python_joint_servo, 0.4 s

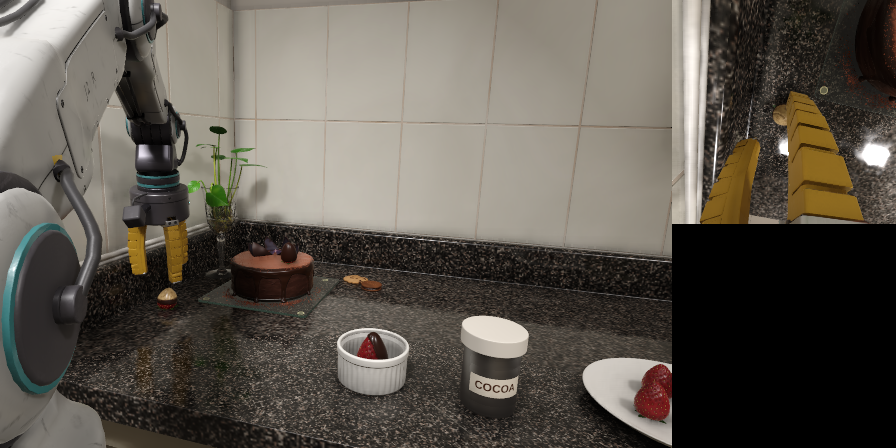R joints -28 52 68 52 0, 560 268 68, 12 6 -99, 47 -88 0, 56. Torso joints 542. Camera -41 -199 297, 94 27 -19, 28 -96 3
arm.servo_j([-0.490, 0.901, 1.188, 0.911, -0.001])
arm.gripper.move(0.056)
torso.move(0.542)

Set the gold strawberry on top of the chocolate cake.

arm.servo_j([-0.489, 0.952, 1.188, 0.860, -0.002])
arm.gripper.move(0.042)
